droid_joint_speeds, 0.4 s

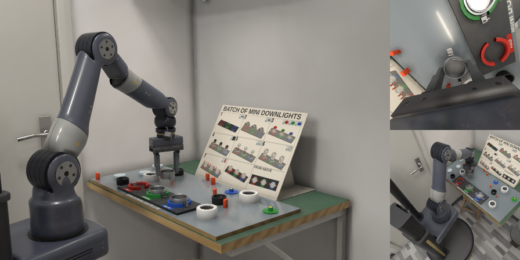R joints 2 32 88 0 60 115, 505 -15 65, 0 0 -100, -89 46 0, 57. Torso joints 425. Base. Camera -649 -1051 453, 78 61 -16, 61 -79 -3

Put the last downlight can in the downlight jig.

[-0.27, -0.45, 0.61, 0.00, -0.16, -0.17, 0.57, 0.000, 0.000, 0.000, 0.000]
